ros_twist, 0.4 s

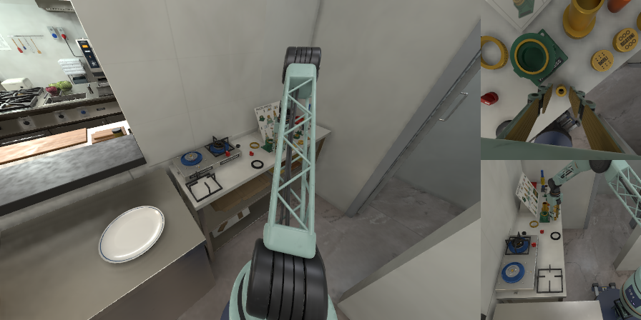R 438 -854 41, 0 0 -100, -90 -43 0, 46. Base. Camera 33 142 758, 48 -62 -62, -79 -62 0

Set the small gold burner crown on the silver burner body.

twist: {linear: {x: 0.000, y: 0.000, z: 0.002}, angular: {x: 0.00, y: 0.00, z: 0.00}}
gripper: {position: 0.020}
cmd_vel: {linear: {x: 0.000, y: 0.000}, angular: {z: 0.000}}
